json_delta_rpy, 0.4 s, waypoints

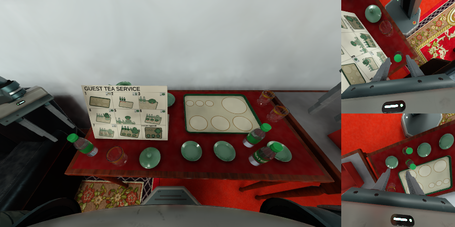R 359 -516 306, 0 0 -100, 50 87 0, 56. L 361 402 216, -10 -18 -98, -87 50 0, 57. Base. Head 0 50. Camera 130 -27 592, 64 1 -77, 0 -100 -2

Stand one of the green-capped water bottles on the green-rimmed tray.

{"right": {"position": {"x": -16.9, "y": -36.3, "z": -45.3}, "rotation": {"roll": 0.1, "pitch": -0.5, "yaw": 0.0}}, "left": {"position": {"x": -0.3, "y": 0.8, "z": 0.3}}, "base": {"forward": -0.1, "left": 0.1, "turn_left": 0.0}}
